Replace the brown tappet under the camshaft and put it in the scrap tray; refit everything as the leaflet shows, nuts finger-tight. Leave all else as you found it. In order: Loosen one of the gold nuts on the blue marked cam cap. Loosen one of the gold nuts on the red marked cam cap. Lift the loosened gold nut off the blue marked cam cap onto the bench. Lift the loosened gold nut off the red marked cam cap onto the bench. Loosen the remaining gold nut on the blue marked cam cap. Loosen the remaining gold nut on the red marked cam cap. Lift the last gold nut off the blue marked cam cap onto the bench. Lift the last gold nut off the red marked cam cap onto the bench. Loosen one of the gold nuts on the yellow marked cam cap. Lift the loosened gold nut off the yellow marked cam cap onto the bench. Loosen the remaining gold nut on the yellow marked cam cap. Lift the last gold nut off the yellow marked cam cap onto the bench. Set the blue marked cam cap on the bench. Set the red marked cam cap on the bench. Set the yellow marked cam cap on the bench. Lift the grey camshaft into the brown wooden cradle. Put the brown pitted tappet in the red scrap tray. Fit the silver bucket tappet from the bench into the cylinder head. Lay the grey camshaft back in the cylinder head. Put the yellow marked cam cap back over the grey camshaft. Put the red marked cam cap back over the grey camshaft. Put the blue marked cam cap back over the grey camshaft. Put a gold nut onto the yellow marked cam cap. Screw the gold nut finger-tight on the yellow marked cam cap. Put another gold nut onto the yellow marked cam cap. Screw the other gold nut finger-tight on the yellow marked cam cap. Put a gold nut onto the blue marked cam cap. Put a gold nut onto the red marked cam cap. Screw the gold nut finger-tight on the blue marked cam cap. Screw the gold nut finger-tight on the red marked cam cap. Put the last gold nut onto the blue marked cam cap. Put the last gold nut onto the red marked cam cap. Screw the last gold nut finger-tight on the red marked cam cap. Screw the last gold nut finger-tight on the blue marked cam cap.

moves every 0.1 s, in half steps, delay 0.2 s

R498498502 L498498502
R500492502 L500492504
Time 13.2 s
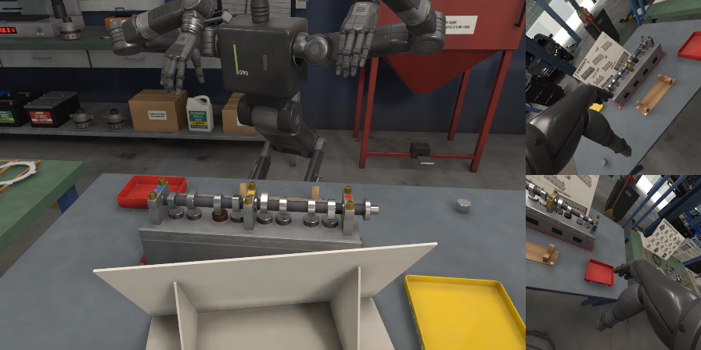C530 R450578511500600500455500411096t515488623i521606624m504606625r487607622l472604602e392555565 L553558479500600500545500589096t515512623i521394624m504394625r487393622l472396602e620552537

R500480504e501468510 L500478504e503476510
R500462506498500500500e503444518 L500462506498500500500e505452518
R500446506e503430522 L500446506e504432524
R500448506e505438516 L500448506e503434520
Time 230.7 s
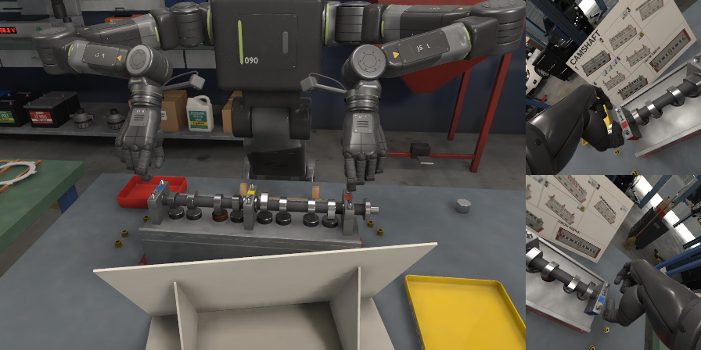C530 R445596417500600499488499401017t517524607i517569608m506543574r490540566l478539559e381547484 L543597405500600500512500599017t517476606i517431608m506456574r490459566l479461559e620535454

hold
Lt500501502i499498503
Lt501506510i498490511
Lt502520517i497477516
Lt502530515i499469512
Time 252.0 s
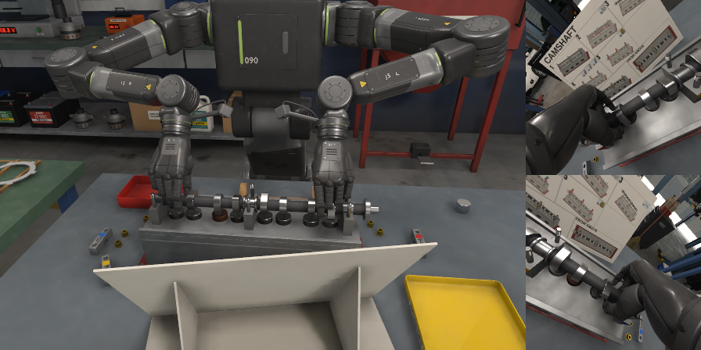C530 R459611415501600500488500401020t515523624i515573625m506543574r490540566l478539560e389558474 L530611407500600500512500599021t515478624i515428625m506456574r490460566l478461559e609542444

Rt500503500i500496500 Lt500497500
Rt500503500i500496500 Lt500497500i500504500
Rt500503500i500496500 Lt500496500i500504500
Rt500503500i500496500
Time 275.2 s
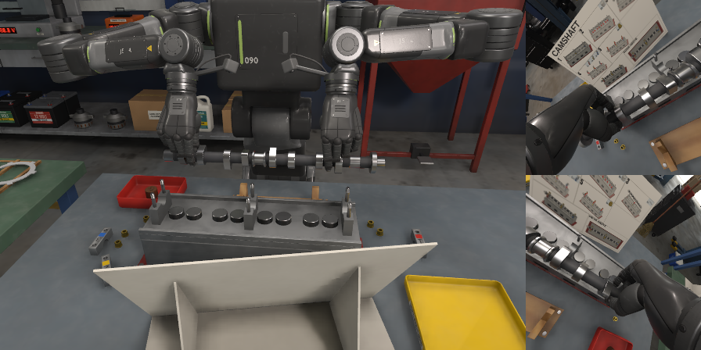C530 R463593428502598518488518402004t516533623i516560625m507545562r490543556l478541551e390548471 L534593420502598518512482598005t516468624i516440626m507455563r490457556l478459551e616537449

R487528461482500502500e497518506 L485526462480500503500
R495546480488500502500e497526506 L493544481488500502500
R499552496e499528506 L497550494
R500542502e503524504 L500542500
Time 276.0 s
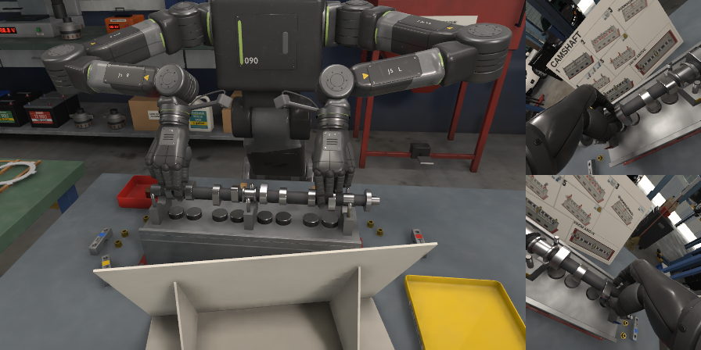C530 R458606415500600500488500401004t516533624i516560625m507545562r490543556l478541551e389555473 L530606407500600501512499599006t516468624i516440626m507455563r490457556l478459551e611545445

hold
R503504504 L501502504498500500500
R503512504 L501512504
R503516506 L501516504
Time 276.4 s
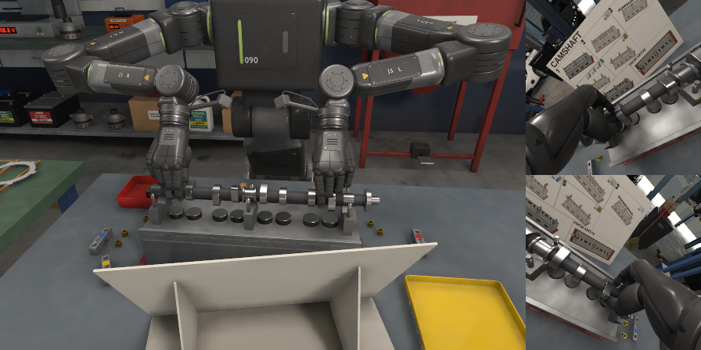C530 R458606415500600500488500401004t516533624i516560625m507545562r490543556l478541551e389555474 L530606407500600500512500599006t516468624i516440626m507455563r490457556l478459551e611545445

R501512504 L500512502
R501512504 L501510504
R500510502 L499508504
R501504504 L499504506
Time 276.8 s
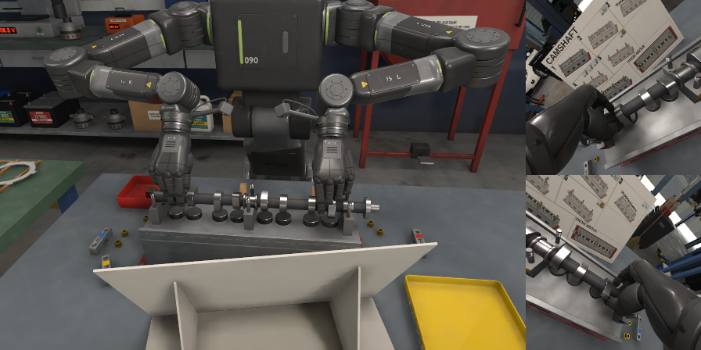C530 R459611416500600500488500401004t516533624i516560625m507545562r490543556l478541551e389557474 L530611407500600500512500599005t516468624i516440626m507455563r490457556l478459551e611548445

R501498504
hold
hold
R501504504t502516494i503482493 L501508506t502483495i503519493
Rt500499500i500499500 Lt501500500i500501500
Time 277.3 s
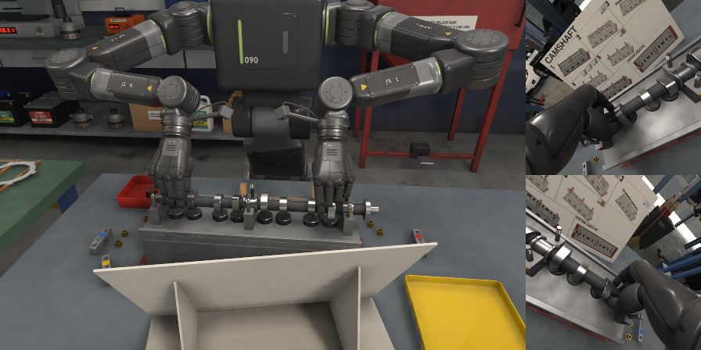C530 R459612415500600500488500401004t516533624i516560625m507545562r490543556l478541551e390558474 L530612407500600499512501599005t515468624i516440626m507455563r490457556l478459551e610548445

Ri500501500 Lt500501500i500499500
R501500504t500498500i500502500 L501500504t500504500i500498500
Rt500498500i500502500 Lt500503500i500498500
R501498504t500497500i500502500 L500498502t500504500i500497500
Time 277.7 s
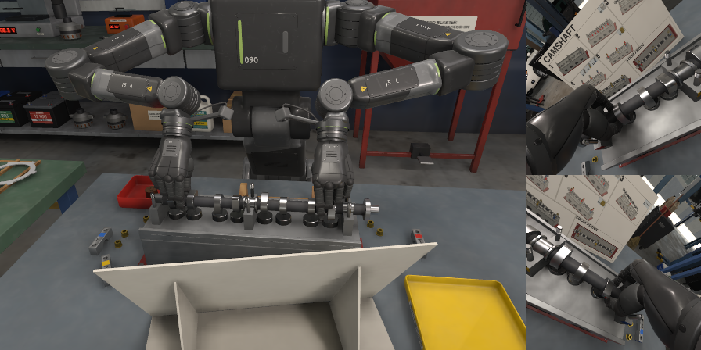C530 R459612415500600500488500401006t516532624i516562626m507545562r490543556l478541551e390559474 L530613407500600499512501599006t515468624i515439626m507455563r490457556l478459551e610549445

R501484504t500492501i500508500m500498503r500498504l500500502 L500488502t500508500i500491499m500501504r500501504l500500502
R498466502t500487501i500513500m500499505l500499503 L500476502t500512500i500487499l500501503
R494448499498498498500t499483500i499519499m500499510r500498507l501498506e492470501 L500464502t500516501i500484500m500501508r500502507l501502506
R488442498498496500500t499482500i499519499m500499508r500500504 L503456504t500517500i500483500m500501507e502474500
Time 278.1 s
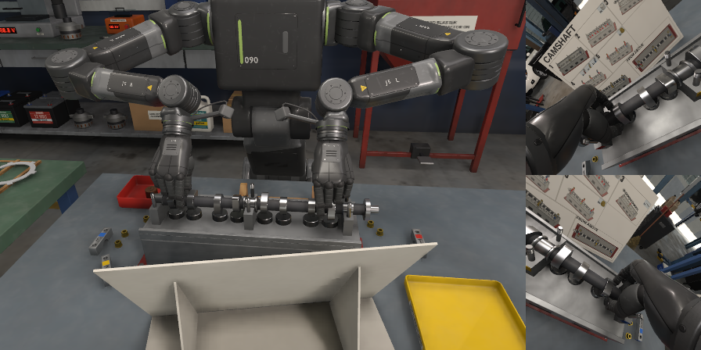C530 R459611416500600500488500401014t516527624i516567626m507544564r490542557l478541552e390558474 L530612407500600500512500599015t515474624i516433625m507456565r490458558l478459552e610549445

R475440491500490500500t500481500i500518500m500500506r500500504l501500503 L506454501t500518500i500483500m500500506r500500503l500500503e508472503
R464442487500486500500t500481500i500517500l500500502 L510458501t500518500i500482500m500500504r500500502l500500502e511476507
R457456484500484500500t500482499i500516499r500500502 L516464502t500519499i500482499r500500502l500500502e520484513
R455474484500484500500i500511499r500500502l500500502 L525468503i500487498e525486519
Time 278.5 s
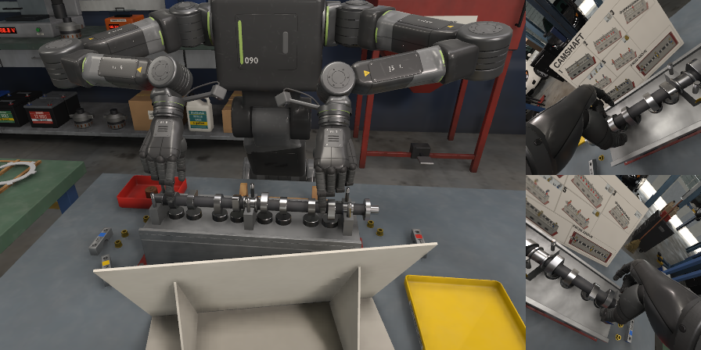C530 R455600414500600500493500400047t515505625i515590625m507543573r490541563l479539557e387552475 L531604407500600500512500599045t515495624i515412626m507457573r490459563l479460557e611545446

R455498484500484500500m500500501 L536476501i500494499r500500502e532486526
R453516482500482500500r500499501l501500501 L547480502r500501501
R449538481500480500500r500499501 L559482500
R445556479500478500500 L567488501
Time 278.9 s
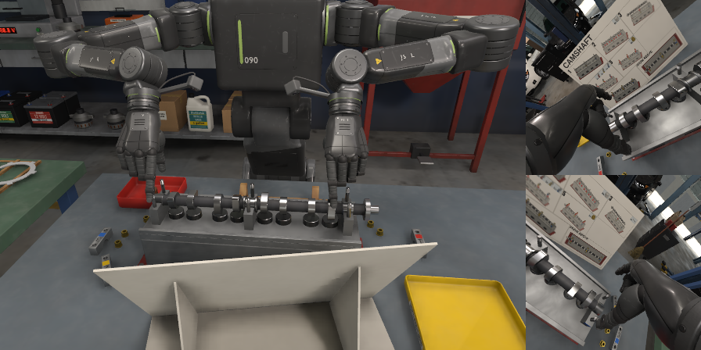C530 R447597411500600500504500400069t515490623i515604624m507544574r490541565l478539559e382548482 L536598407500600500512500599069t515511623i515396624m507457574r490459566l479461559e616542449

R440568478500478498500 L571494500
R440572478498478498500 L571496500
R438574476498478500500 L573498500
R440572478498476500500 L573500500
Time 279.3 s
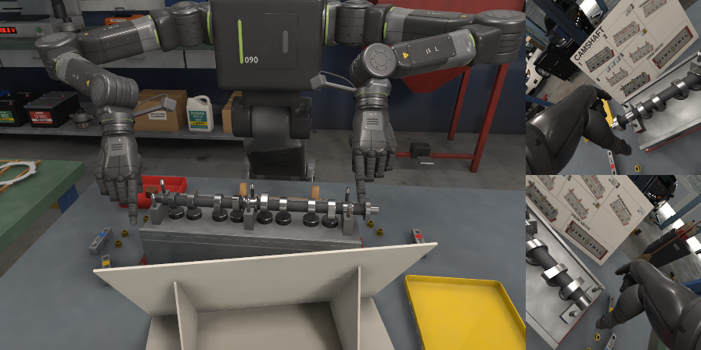C530 R436608406501600501519501402069t515490623i515604624m507544574r490540566l479539559e379551488 L549597407500600500512500599069t515511623i515396624m507457574r490460566l479461559e625541459

R440572476500476500500 L573500500
R442570478500478500500 L568500499
R451562481498482500500 L561500500
R462552487498486500500 L550500499
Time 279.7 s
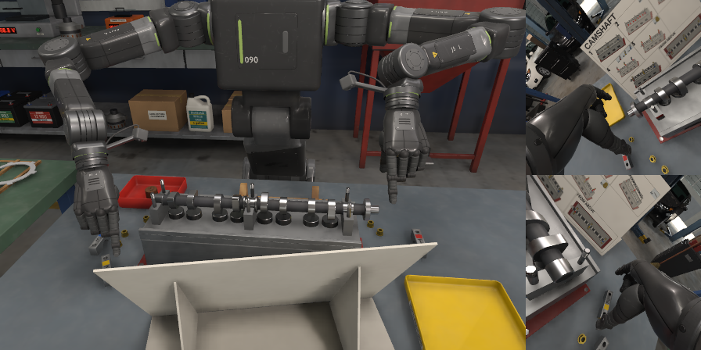C530 R424623401501600501534500406069t515490623i515604624m507544574r490540566l479539559e378555490 L564597407500600500512500599069t515511623i515396624m507457574r490460566l479461559e634541471

R479540493 L538500501
R492528497e505506491 L528498500
R498516500 L516498502
R500504502
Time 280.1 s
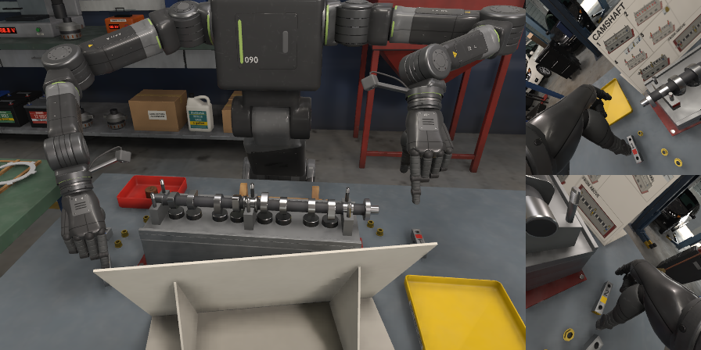C530 R417633398501600500542500409069t515490623i515604624m507544574r490540566l479539559e380559488 L573597406500600500512500599069t515511623i515396624m507457574r490460566l479461559e638541480

hold
hold
hold
R498516500500502500500
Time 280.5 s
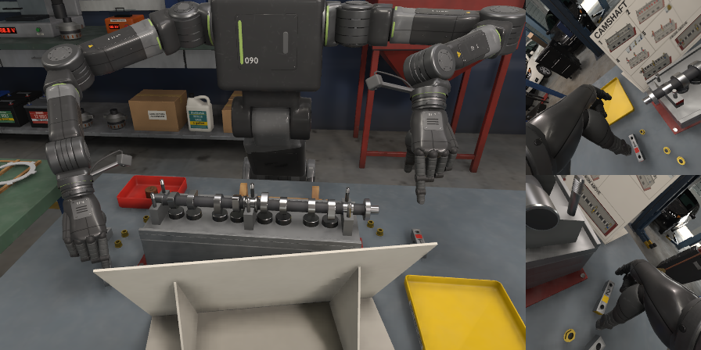C530 R417635398500600500542500409069t515490623i515604624m507544574r490540566l479539559e380559488 L574597406500600500512500599069t515511623i515396624m507457574r490460566l479461559e638541482

R498534500500504502500
R498538500
R500526500
R498514500
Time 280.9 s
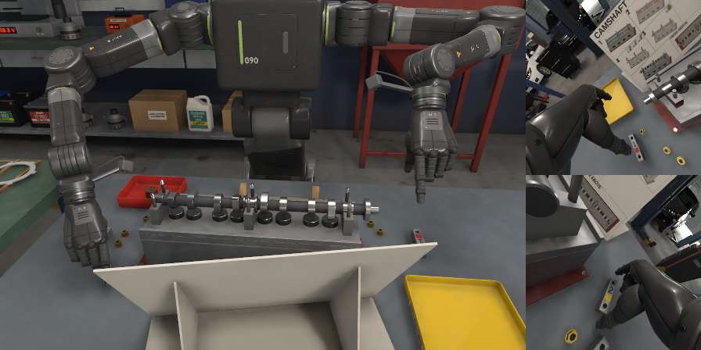C530 R417639398500600500540500409069t515490623i515604624m507544574r490540566l479539559e381560487 L574597406500600500512500599069t515511623i515396624m507457574r490460566l479461559e638541482

R500504502
hold
hold
hold
Rt500506501i500498501
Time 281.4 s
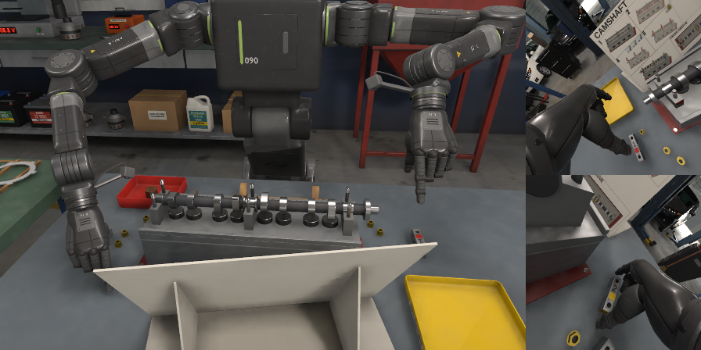C530 R417642398500600500540500408069t515490623i515604624m507544574r490540566l479539559e382562487 L574597406500600500512500599069t515511623i515396624m507457574r490460566l479461559e638541482

Rt500508501i500496501
Rt500508501i500495501
Rt500505500i500496500
Rt500504500
Rt500504500i500502499
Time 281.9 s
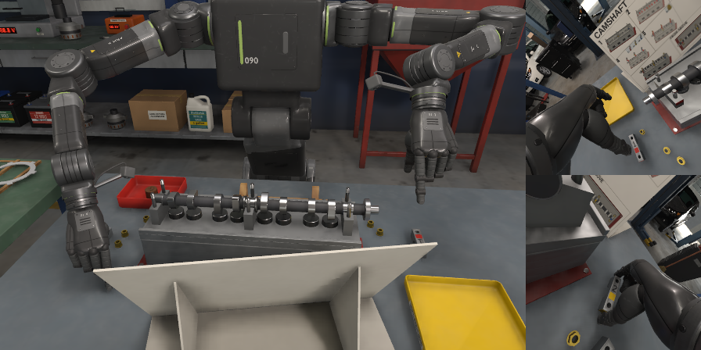C530 R417642398500600500540500408057t515498625i515596626m507544574r490540566l479539559e382562487 L574597406500600500512500599069t515511623i515396624m507457574r490460566l479461559e638541482

Rt500501500i500506498
Rt500506501i500501500m500500499r500500499l500500499
Rt500512501i500494501m500500497r500500497l500500497
Rt500514501i500490502
Ri500489501m500500497r500500497
Rt501511500i500490501m500500497r500500497l501501498
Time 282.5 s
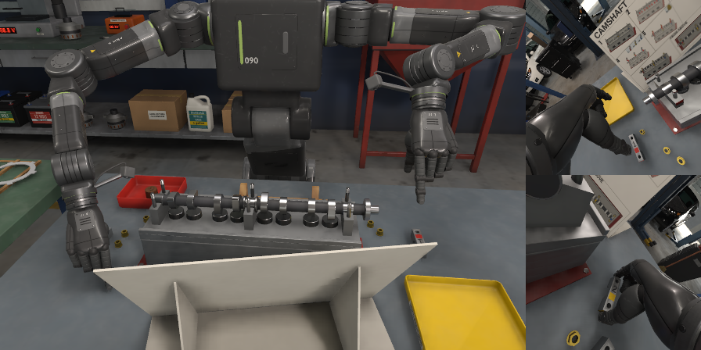C530 R417642398500600500540500408051t515503625i515595627m507544573r490540565l479539558e382562487 L574597406500600500512500599069t515511623i515396624m507457574r490460566l479461559e638541482

R500496500m500500497l501501498
R500476502t501513500m500500497r500500497l501501498
R504450501i500491501m500500497r500501497l500500498
R521420503500504500500
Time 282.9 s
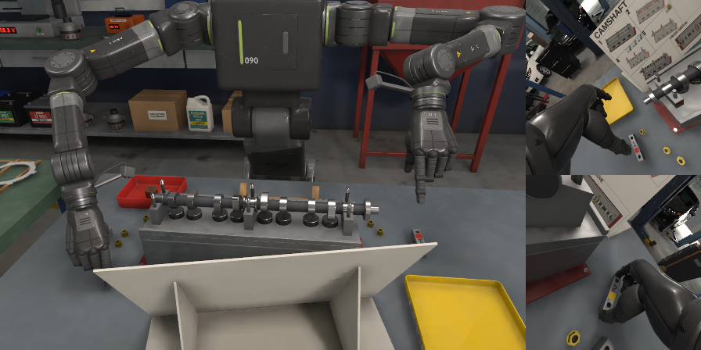C530 R417642398500600500540501408048t515504625i515592627m507544569r490540561l479540555e382562487 L574597406500600500512500599069t515511623i515396624m507457574r490460566l479461559e638541482

R540402509500508500500m500500497r500501497l500500498
R556386510500512500500
R560384510500512500500i501490501m500500497r500501498l500501498e494458497
R564382509500512498500e499460490
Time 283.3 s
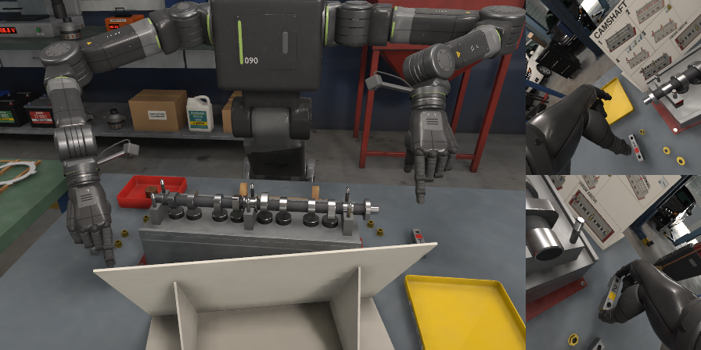C530 R422626399499600500537500407048t515505625i515592627m507544566r490541558l479540553e380557488 L574597406500600500512500599069t515511623i515396624m507457574r490460566l479461559e638541482

R564386511500512500500e504462483
R568402513500514500500t500513500m500501499r500501499l500501499e511470474
R579422513502516500500e519476461
R593452515502518500500e529486448
